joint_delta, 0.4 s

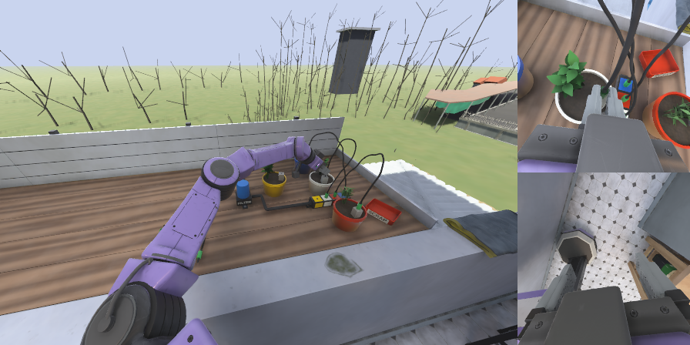R joints 159 -17 -58 79 72 -127 -4, 407 -423 374, 0 0 -100, 0 -100 0, 94. L joints 108 32 57 47 131 46 132, 793 267 142, 66 -40 -64, -52 -85 0, 12. Torso joints 732. Base. Head 41 33. Camera 117 59 549, 63 56 -54, 66 -75 0

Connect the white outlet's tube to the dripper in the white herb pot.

R499501501498500500501500 L491496504488504506493488 B500500500 E499500
